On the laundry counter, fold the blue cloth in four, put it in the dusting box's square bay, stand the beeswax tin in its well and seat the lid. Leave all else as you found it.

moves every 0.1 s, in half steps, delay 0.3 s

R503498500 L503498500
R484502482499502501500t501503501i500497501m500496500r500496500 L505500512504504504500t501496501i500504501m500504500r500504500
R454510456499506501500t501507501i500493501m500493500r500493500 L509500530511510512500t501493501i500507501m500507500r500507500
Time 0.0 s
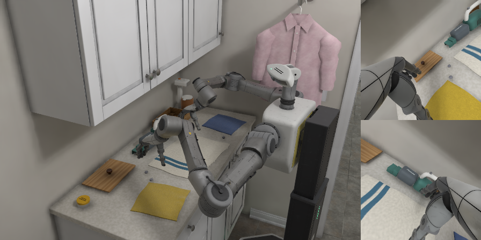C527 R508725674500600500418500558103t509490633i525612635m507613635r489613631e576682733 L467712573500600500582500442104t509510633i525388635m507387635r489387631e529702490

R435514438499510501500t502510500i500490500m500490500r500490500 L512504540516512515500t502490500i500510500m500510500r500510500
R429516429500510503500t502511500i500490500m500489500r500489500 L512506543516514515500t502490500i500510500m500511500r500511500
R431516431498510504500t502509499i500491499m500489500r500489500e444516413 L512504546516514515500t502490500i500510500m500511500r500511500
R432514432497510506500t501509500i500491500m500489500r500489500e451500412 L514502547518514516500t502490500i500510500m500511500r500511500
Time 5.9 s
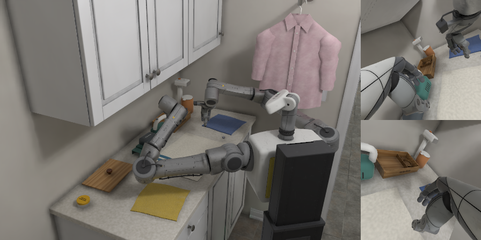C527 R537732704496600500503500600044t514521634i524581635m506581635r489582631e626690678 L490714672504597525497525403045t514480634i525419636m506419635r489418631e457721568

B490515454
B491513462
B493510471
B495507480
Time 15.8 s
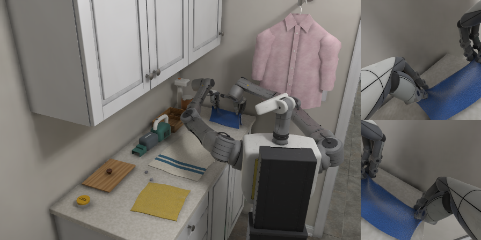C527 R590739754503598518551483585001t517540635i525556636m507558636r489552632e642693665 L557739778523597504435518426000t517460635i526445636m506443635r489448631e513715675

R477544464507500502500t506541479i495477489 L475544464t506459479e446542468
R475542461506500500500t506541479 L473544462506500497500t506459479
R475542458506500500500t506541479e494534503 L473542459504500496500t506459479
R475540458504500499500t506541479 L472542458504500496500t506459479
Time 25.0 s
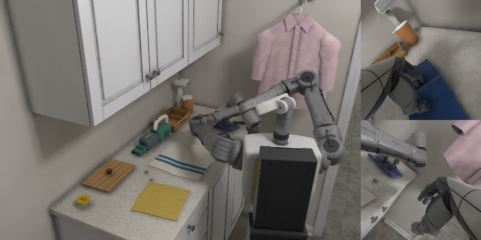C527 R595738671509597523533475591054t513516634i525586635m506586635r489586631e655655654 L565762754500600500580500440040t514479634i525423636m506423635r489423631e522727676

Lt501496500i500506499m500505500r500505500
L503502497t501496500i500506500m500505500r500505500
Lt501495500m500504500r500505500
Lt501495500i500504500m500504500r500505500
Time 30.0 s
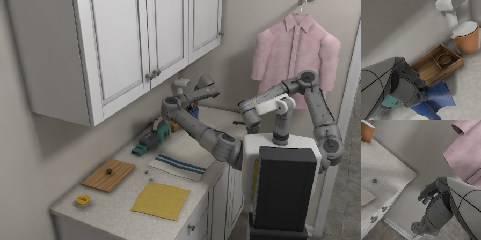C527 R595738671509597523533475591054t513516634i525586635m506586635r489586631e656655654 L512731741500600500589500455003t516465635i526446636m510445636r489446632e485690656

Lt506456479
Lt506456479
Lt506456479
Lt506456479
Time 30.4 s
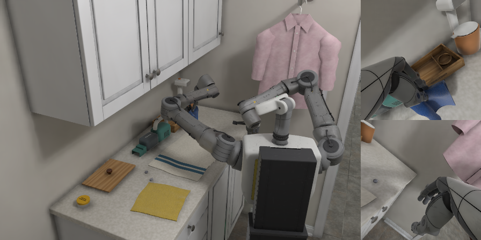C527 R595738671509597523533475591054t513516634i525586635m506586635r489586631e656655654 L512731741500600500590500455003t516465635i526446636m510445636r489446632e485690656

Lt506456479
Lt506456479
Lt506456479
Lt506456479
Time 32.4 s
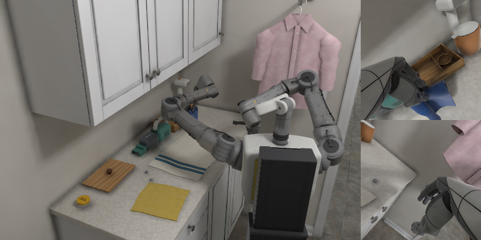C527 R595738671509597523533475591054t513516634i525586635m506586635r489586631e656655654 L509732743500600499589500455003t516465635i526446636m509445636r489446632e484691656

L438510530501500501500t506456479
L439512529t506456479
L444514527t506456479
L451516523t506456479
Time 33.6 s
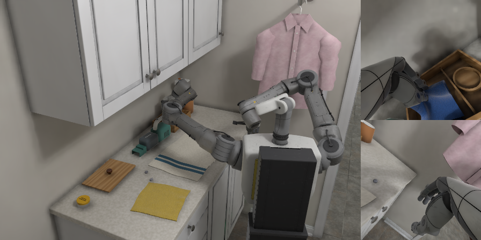C527 R595738671509597523533475591054t513516634i525586635m506586635r489586631e656655654 L476747760500600500590500456003t516465635i526446636m509445636r489446632e486700659

L487532504t506456479
L493520501t506456479
Lt506456479
Lt506456479
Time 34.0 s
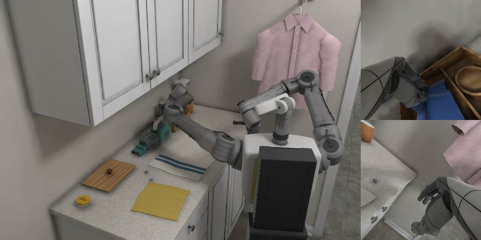C527 R595738671509597523533475591054t513516634i525586635m506586635r489586631e656655654 L472754762500600500590500456003t516465635i526446636m509445636r489446632e487703660

Lt506456479
Lt506456480i493522489m496514493
Lt504467487i495514494m497508495r500498500
Lt501487495i499497498m497495498r500489500
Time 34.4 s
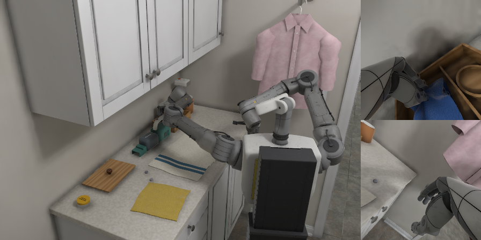C527 R595738671509597523533475591054t513516634i525586635m506586635r489586631e656655654 L471756763500600500590500456003t516465635i526446636m509445636r489446632e487704660

Lt500503499i500487501m498488499r500485499
Lt499505499i502486500m498486499r500488499
Lt499507499i500486498m499488499r500490499
Lt499505500i500491498m499494500r500496500
Lt500502500i500498499m500499500
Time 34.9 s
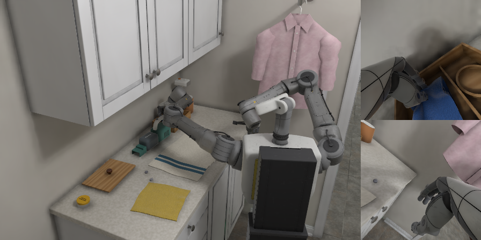C527 R595738671509597523533475591054t513516634i525586635m506586635r489586631e656655654 L471756763500600500590500456016t516466634i525434636m507434635r489433631e487704660

Lt500500501i500502501
Lt500499500
L502492496
L504472496
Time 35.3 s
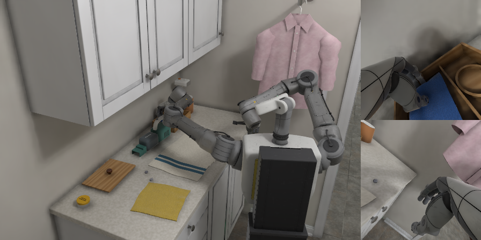C527 R595738671509597523533475591054t513516634i525586635m506586635r489586631e656655654 L471756763500600500590500456026t515471634i525428635m506429635r489429631e487704660

L509450495
L512440492
L518440487
L539450475
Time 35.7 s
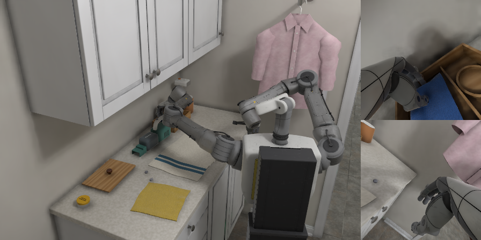C527 R595738671509597523533475591054t513516634i525586635m506586635r489586631e656655654 L472753763500600500590500456024t515470634i525429636m506429635r489429631e487702660

L564460460e486476485
L577470451e485476484
L584476447e491482490
L586478446e495484491
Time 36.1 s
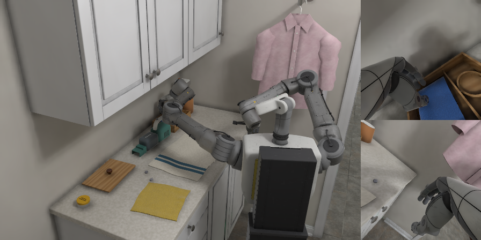C527 R595738671509597523533475591054t513516634i525586635m506586635r489586631e656655654 L478742759500600501590501456024t515470634i525429636m506429635r489429631e485696657

L586480446
L587480447
L587478447
L587478447
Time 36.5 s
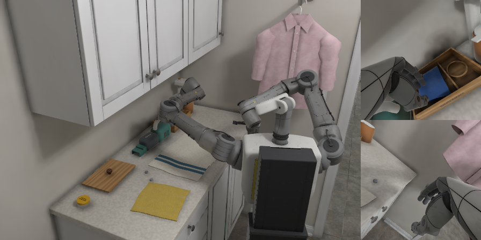C527 R595738671509597523533475591054t513516634i525586635m506586635r489586631e656655654 L495737748499600502590501456024t515470634i525429636m506429635r489429631e482692653

L581480450
L554488467
hold
hold
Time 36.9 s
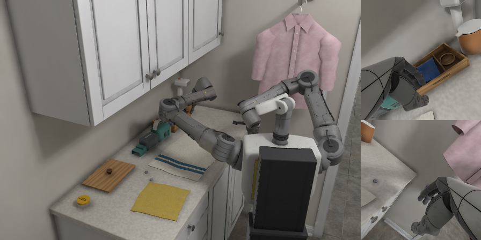C527 R595738671509597523533475591054t513516634i525586635m506586635r489586631e656655654 L515732737499600502590501456024t515470634i525429636m506429635r489429631e483690654

hold
hold
B494500507
B484500520
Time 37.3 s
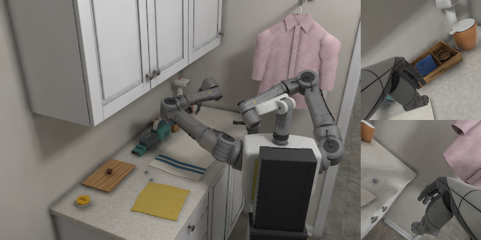C527 R595738671509597523533475591054t513516634i525586635m506586635r489586631e656655654 L517732735500600500590500456024t515470634i525429636m506429635r489429631e483690655

B472499535
B462499548
B453498559
B446498568
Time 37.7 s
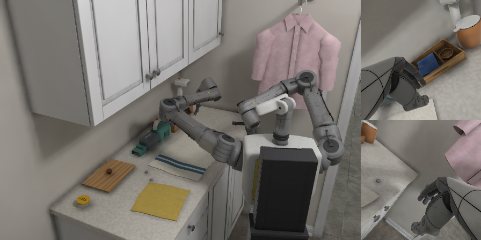C527 R589738665507597523528476593054t513516634i525586635m506586635r489586631e649655650 L507733725500600500592500461024t515470634i525429636m506429635r489429631e477690641

B443497573
B442496574
B442496573
B446497569
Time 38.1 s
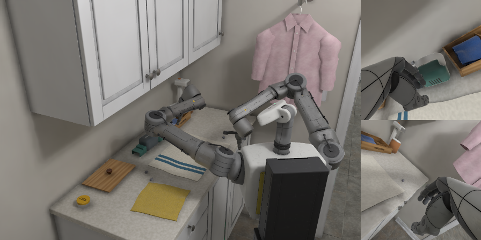C527 R570738641503597524513475596054t513516634i525586635m506586635r489586631e630655635 L479732687500600500597500477024t515470634i525429636m506429635r489429631e463690594

B453498561
B461499550
B470500537
B482500523
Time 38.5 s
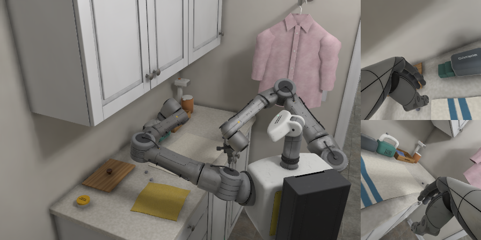C527 R552737605498597525490475596054t513516634i525586635m506586635r489586631e613655617 L453732629500600501600500500024t515470634i525429636m506429635r489429631e458690543

hold
hold
L503500503
hold
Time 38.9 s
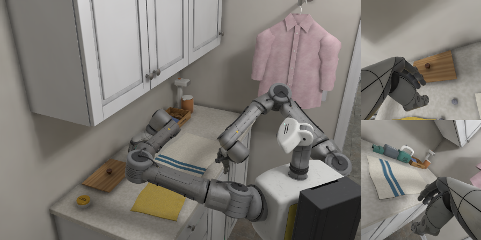C527 R547737592496597525483475595054t513516634i525586635m506586635r489586631e608655609 L447732609500600501600500507024t515470634i525429636m506429635r489429631e459690523

hold
hold
hold
hold
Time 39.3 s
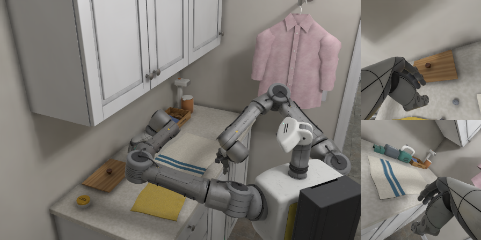C527 R547738594496597524483476596054t513516634i525586635m506586635r489586631e608655609 L447733610500600500600500507024t515470634i525429636m506429635r489429631e458690523

L469504475501500501500t500503500i500497500m500497500r500497500
R503498497 L434510443503500500500t499506500i500493500m500494500r500493500
L418514429504500499500t498509500i500490500m500491500r500490500
L418514431506500500500t498511500i500489500m500489500r500489500
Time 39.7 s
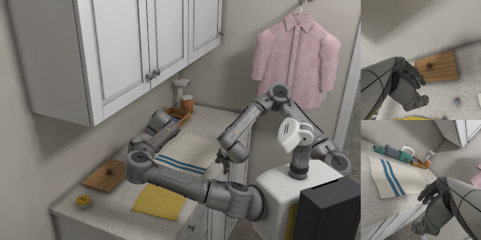C527 R547738594496597524483476596054t513516634i525586635m506586635r489586631e608655609 L445733609499600500600501507025t515470634i525429636m506429635r489428631e458690521

L422514436504500502500t498511500i500489500m500489500r500489500
L423514437504500502500t498511500i500489500m500489500r500489500e494494432
L422514436504500502500t498511500i500489500m500489500r500489500
L421512434506500500500t498511500i500489500m500489501r500489500
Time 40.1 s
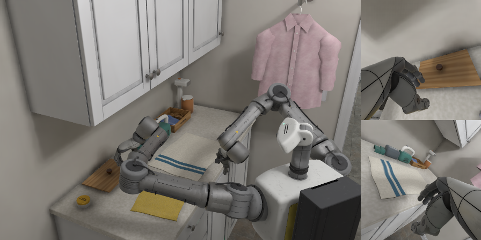C527 R547738593496597524483475595054t513516634i525586635m506586635r489586631e608655609 L427736594500600503600500507049t513482634i525416636m506416635r489416631e454691504

L419514433t499508500
L421514434504500502500m500495500
L422514436504500502500
L423514437504500502500
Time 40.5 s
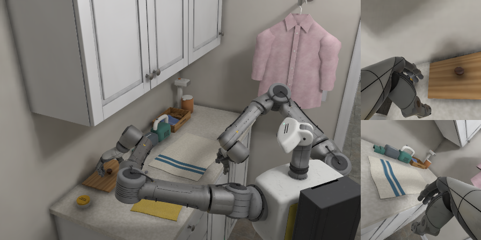C527 R547738593496597524483475595054t513516634i525586635m506586635r489586631e608655609 L410740580500600506600499507075t511495634i525403636m506403636r489402632e454690490

L426520440506500500500
L433528445504500502500
L459544464
L486552485
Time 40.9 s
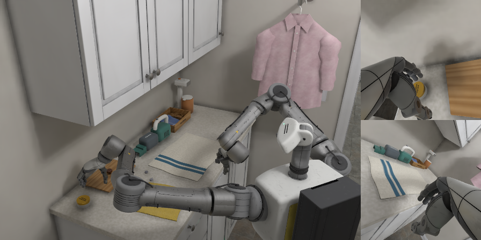C527 R547738593496597524483475595054t513516634i525586635m506586635r489586631e608655609 L393744567500600509600499506079t511496634i525402636m506401635r489401632e455690481

L501536499
hold
hold
hold
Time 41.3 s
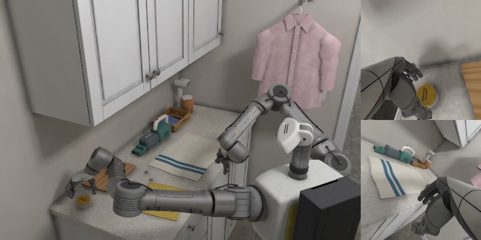C527 R547738593496597524483475595054t513516634i525586635m506586635r489586631e608655609 L387753563500600510600500506079t511496634i525402636m506401635r489401632e455692479

hold
hold
L501498499
hold
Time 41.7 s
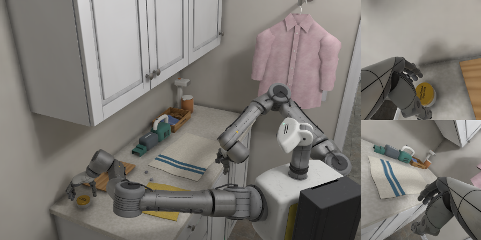C527 R547738593496597524483475595054t513516634i525586635m506586635r489586631e608655609 L387754563499600510600500506079t511496634i525402636m506401635r489401632e455692479

L501496499
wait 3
L503510497t500498500i500503500m500503500r500503500
L502522496t501497500i500504500m500505500r500504500e500500506
L500528494i500504500m500505500r500505500e498504507
L500524494t501497500i500504500m500505500r500505500
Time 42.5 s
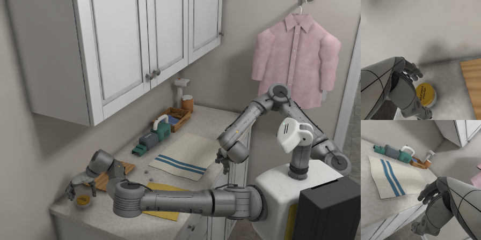C527 R547738593496597524483475595054t513516634i525586635m506586635r489586631e608655609 L387754563499600510600500506078t511496634i525402636m506401635r489402632e455692479

L502516496t501497500i500504500m500505500r500505500
Lt501497500i500504500m500505500r500505500
Lt501496500i500504500m500505500r500505500
Lt501496500i500505500m500505500r500505500
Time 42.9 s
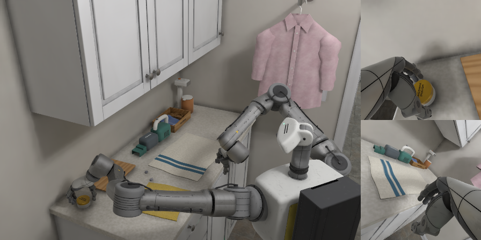C527 R547738593496597524483475595054t513516634i525586635m506586635r489586631e608655609 L386760562499600510600500506070t511493634i525407636m506407635r489407631e455693480

Lt501496500i500505500m500505500r500505500
Lt501496500i500505500m500505500r500505500
Lt501496500i500505500m500505500r500505500
Lt500501500i500505500m501500500r500505500
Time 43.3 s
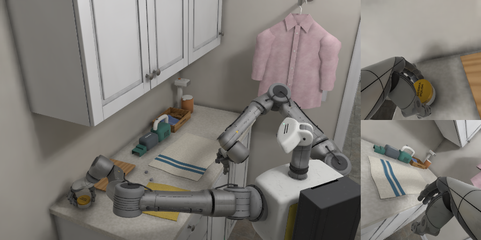C527 R547738593496597524483475595054t513516634i525586635m506586635r489586631e608655609 L386760562499600510600500506060t512489634i525413636m506413635r489413632e455693480

L504498499i500505500r500505500
Lt500495500i500502500m500502500
Lt501486499i500504499m500504499
Lt502480498i499507499m499506499
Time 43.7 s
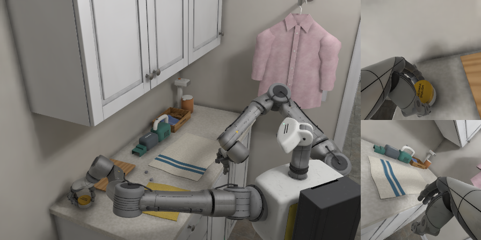C527 R547738593496597524483475595054t513516634i525586635m506586635r489586631e608655609 L386760562499600510600500506056t512488634i525417636m507415636r489419632e455693480

Lt501481497i499509498
Lt501481497i499511498m500508498r500501500
Lt501482497
Lt501482497
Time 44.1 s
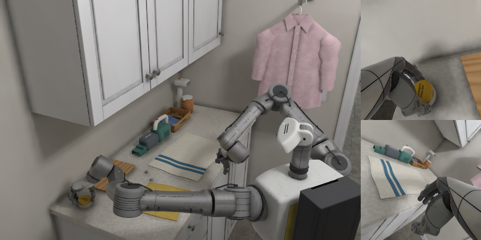C527 R547738593496597524483475595054t513516634i525586635m506586635r489586631e608655609 L386760562499600510600500506053t513486634i525417636m506415636r489422632e455693480

Lt501481498r500501500
Lt501481498
L503492500t501481498
L503466500t501481498
L503436500t501481498
L507420502t501481497
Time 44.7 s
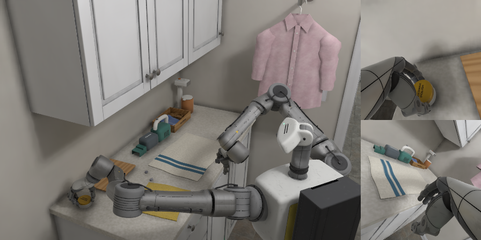C527 R547738593496597524483475595054t513516634i525586635m506586635r489586631e608655609 L386760562500600510600500506052t513486634i525418635m507416635r489423632e455693480

L518422502t501481497
L549442506t501481497
L580462508500502500500t501481497
L597474508500504500500t501481498
